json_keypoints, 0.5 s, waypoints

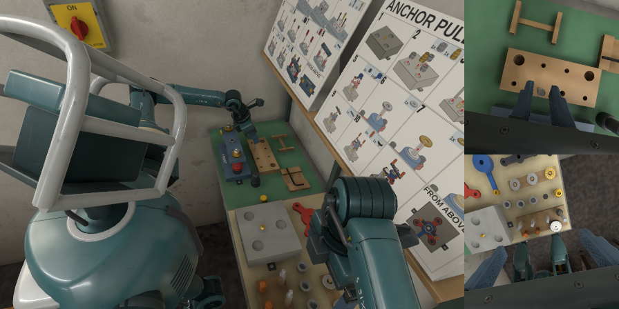R 383 -97 1122, 0 0 -100, 0 -100 0, 110. L 404 533 909, 42 2 -91, 5 -100 0, 24. Base. Camera 202 -268 1605, 9 72 -69, 99 -16 -3
{"right": {"points": [382.7, -97.1, 1242.2, 382.9, -32.0, 1122.3, 382.7, -162.0, 1122.2]}, "left": {"points": [354.0, 530.6, 1018.4, 404.9, 510.9, 909.2, 402.8, 555.1, 909.3]}, "base": [0.0, 0.0, 0.000]}

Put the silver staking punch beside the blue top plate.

{"right": {"points": [383.0, -96.8, 1242.0, 383.1, -31.8, 1122.0, 382.9, -161.8, 1121.9]}, "left": {"points": [354.0, 530.5, 1019.4, 404.3, 522.8, 910.3, 403.4, 543.0, 910.3]}}
